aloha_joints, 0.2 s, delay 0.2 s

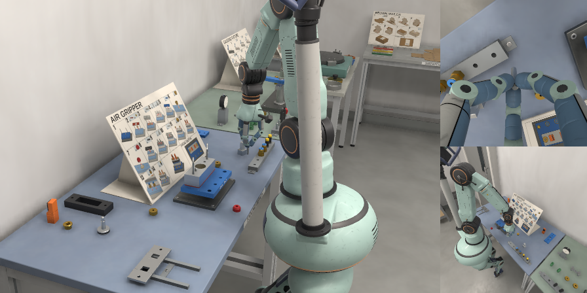R joints 44 -1 140 9 35 -80, 196 -199 113, -1 0 -100, 87 49 -1, 3, tips 0 -8 146, 9 5 146, -8 5 146. Torso joints 272. Base. Camera -201 1256 768, 30 -86 -41, -94 -34 3
[0.764, -0.014, 2.446, 0.156, 0.617, -1.403, 0.02, 0.000, -0.008, 0.146, 0.009, 0.005, 0.146, -0.008, 0.005, 0.146, 0.272, 0.000, 0.000, 0.000]

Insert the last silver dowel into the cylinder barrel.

[0.513, -0.165, 2.381, 0.100, 0.811, -1.095, 0.00, 0.000, 0.001, 0.141, -0.004, -0.002, 0.138, 0.005, -0.003, 0.138, 0.272, 0.000, 0.000, 0.000]
